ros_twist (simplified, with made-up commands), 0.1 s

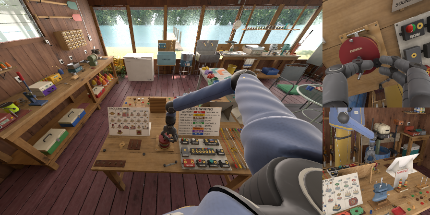R 635 -311 103, 0 0 -100, -71 -70 0, 13, tips 0 -18 158, 15 17 159, -15 17 160. Base. Camera 137 -39 934, 72 -28 -63, -37 -93 0

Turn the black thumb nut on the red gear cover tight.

twist: {linear: {x: 0.000, y: 0.000, z: 0.000}, angular: {x: 0.00, y: -0.05, z: -1.70}}
gripper: {position: 0.000}
thumb: {thumb_x: 0.000, thumb_y: 0.011, thumb_z: 0.000}
index: {index_x: 0.000, index_y: -0.013, index_z: -0.002}
middle: {middle_x: 0.000, middle_y: 0.000, middle_z: 0.000}
cmd_vel: {linear: {x: 0.000, y: 0.000}, angular: {z: 0.00}}
